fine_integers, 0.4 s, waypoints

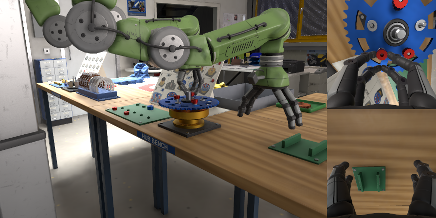R 459 -402 961, 0 0 -100, 16 99 0, 126, tips 19 -81 143, 18 80 143, -18 81 143, -18 -81 143. L 578 -25 980, 0 0 -100, -87 49 0, 20, tips 18 19 146, 18 -17 147, -18 -6 145, -18 5 145. Base. Camera -272 -695 1183, 70 67 -25, 69 -72 -3
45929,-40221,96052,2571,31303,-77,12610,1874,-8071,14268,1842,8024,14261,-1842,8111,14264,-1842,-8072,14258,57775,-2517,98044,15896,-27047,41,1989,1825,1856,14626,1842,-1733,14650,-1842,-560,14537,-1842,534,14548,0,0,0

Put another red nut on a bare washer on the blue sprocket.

45913,-40222,96051,2572,31305,-74,12610,1873,-8123,14277,1842,8095,14244,-1842,8073,14256,-1842,-8049,14306,57752,-2479,97889,15889,-27061,40,2512,1823,2194,14633,1842,-2060,14681,-1842,-890,14573,-1842,870,14589,-4,3,0
